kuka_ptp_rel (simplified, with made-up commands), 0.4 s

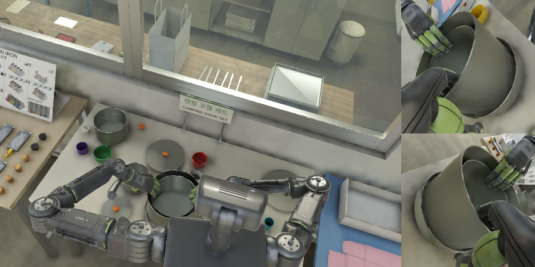R joints 77 34 -98 126 55 -49 10, 333 18 119, 19 0 -98, 3 100 0, 49, tips 16 20 124, 21 82 125, 4 84 125, -12 85 121, -27 87 109. L joints 63 79 -80 116 113 -54 -79, 358 262 118, 19 -4 -98, 14 99 -1, 53, tips 15 -15 124, 21 -83 126, 4 -84 125, -12 -85 122, -27 -88 109. Torso joints 454. Base. Camera -341 120 1441, 62 -4 -78, 5 -99 9

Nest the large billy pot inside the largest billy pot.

R: PTP_REL {A1 0.08, A2 1.43, A3 -0.20, A4 0.61, A5 0.41, A6 0.49, A7 -0.88}
R: GRIP(60.2)
R: SET_thumb({thumb_x -1.1, thumb_y -10.3, thumb_z 0.8})
R: SET_index({index_x 0.5, index_y 4.7, index_z 0.5})
R: SET_middle({middle_x 0.0, middle_y 1.2, middle_z 0.4})
R: SET_little({little_x 0.1, little_y -1.3, little_z 0.1})
L: PTP_REL {A1 -0.25, A2 0.54, A3 0.27, A4 -1.02, A5 1.09, A6 -0.62, A7 -1.75}
L: GRIP(59.5)
L: SET_thumb({thumb_x -1.0, thumb_y 18.7, thumb_z 2.9})
L: SET_index({index_x 0.0, index_y -9.5, index_z 1.0})
L: SET_middle({middle_x -0.8, middle_y -4.5, middle_z 0.5})
L: SET_little({little_x 0.4, little_y 1.4, little_z 0.8})
